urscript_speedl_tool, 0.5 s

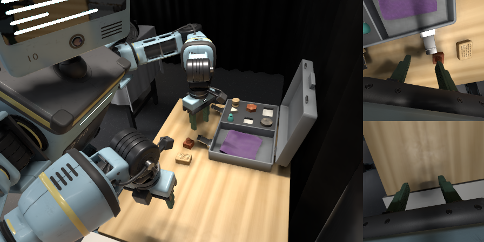R -94 528 352, 6 98 18, 95 0 -32, 61. L 28 574 692, 0 100 0, -73 0 -68, 52. Base. Camera 667, -4 63 77, 100 7 0

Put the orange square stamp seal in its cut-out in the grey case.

speedl(in_tool([0.000, 0.000, 0.000, 0.00, 0.00, 0.00]), a=5) # right
rq_move(115) # right
speedl(in_tool([-0.023, 0.090, 0.036, 0.01, 0.00, -0.58]), a=5) # left
rq_move(128) # left
set_base([0.000, 0.000, 0.000])
